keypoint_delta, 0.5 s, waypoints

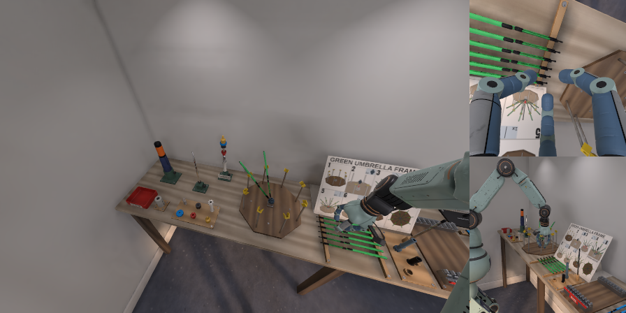R 419 613 282, -13 99 9, -88 -15 44, 35, tips 0 -25 147, 22 13 147, -22 12 147. Base. Camera 740, 0 67 75, 100 0 0

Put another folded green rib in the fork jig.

R554560463538495517519510444i500500500m500500500 B500500500
